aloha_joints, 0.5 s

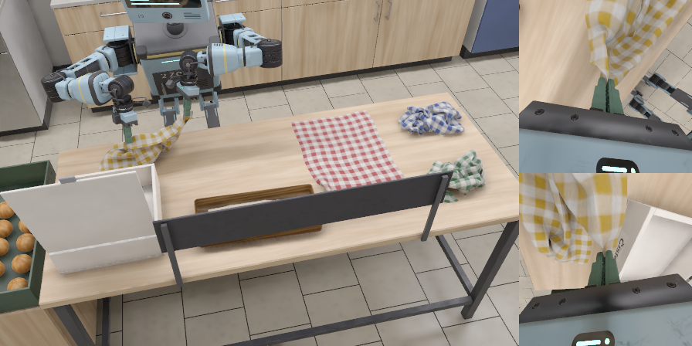R joints 126 47 -80 110 83 -100 -55, 527 -239 174, 25 -9 -96, 87 45 18, 2. L joints 137 20 -88 117 92 -80 28, 419 -9 177, 24 -19 -95, -92 -36 -15, 2. Torso joints 364. Base. Camera 1986 21 1386, -69 11 -71, 19 98 -3
[2.383, 0.357, -1.534, 2.049, 1.608, -1.403, 0.496, 0.02, 2.207, 0.825, -1.403, 1.920, 1.457, -1.745, -0.963, 0.02, 0.364, 0.000, 0.000, 0.000]

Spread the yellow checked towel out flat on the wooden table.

[2.494, 0.440, -1.477, 2.019, 1.684, -1.528, 0.281, 0.00, 2.287, 0.827, -1.302, 1.955, 1.535, -1.784, -0.771, 0.00, 0.364, 0.000, 0.000, 0.000]
